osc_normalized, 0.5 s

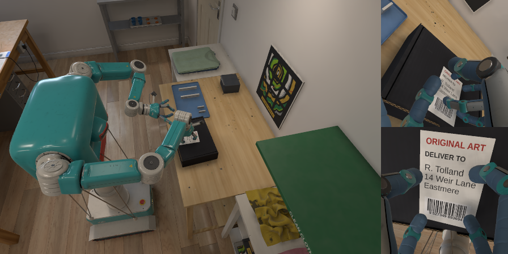R 535 31 97, 12 25 -96, -61 -74 -27, 64, tips 0 -37 123, 40 0 124, 0 40 124, -38 0 124. L 468 137 179, 94 1 -33, 33 5 94, 15, tips 0 15 123, 96 0 109, 0 -14 123, -93 0 111. Base. Camera 437 -665 1058, 10 61 -78, 99 -16 0

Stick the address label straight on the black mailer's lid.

[0.036, 0.013, -0.011, -0.244, 0.146, -0.082, -0.17, 0.000, 0.000, 0.000, -0.008, 0.000, -0.002, 0.000, -0.007, -0.003, 0.000, 0.000, 0.000, 0.000, 0.000, 0.000, 0.000, 0.000, 0.000, 0.75, 0.000, 0.000, 0.000, 0.000, 0.000, 0.000, 0.000, 0.000, 0.000, 0.000, 0.000, 0.000, 0.000, 0.000, 0.000]
